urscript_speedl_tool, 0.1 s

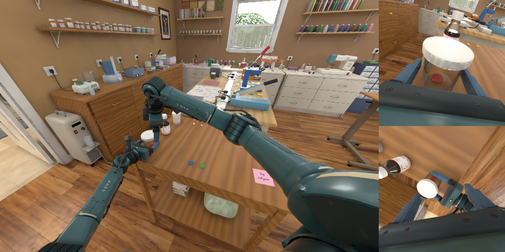R -150 332 465, -18 96 23, 25 27 -93, 97. L -215 469 543, 32 20 93, 95 0 -32, 86. Camera 1311, 0 56 83, 100 0 0

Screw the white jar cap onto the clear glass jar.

speedl(in_tool([0.000, 0.000, 0.000, 0.00, 0.00, 0.00]), a=5) # right
rq_move(30) # right
speedl(in_tool([0.000, 0.000, 0.000, 0.00, 0.00, 0.00]), a=5) # left
rq_move(36) # left
